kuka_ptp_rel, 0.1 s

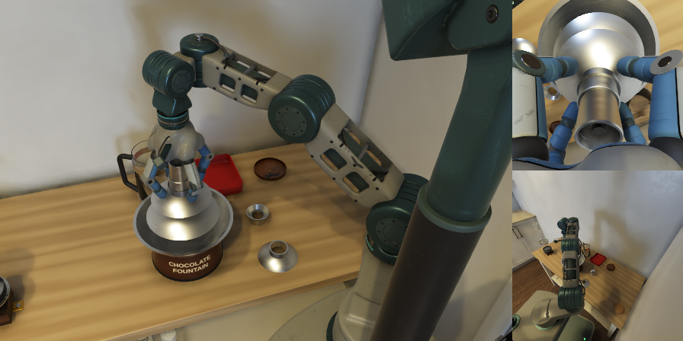R joints 55 -82 47 43 -75 90 100, 520 133 234, 0 -1 -100, 100 4 0, 68, tips 0 -43 157, 44 0 157, 0 44 158, -43 0 157. Torso joints 595. Camera -185 433 914, 62 -44 -65, -56 -83 2

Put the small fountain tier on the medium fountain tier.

PTP_REL {A1 -1.79, A2 1.83, A3 -2.35, A4 2.33, A5 0.85, A6 0.01, A7 -0.89}
GRIP(67.8)
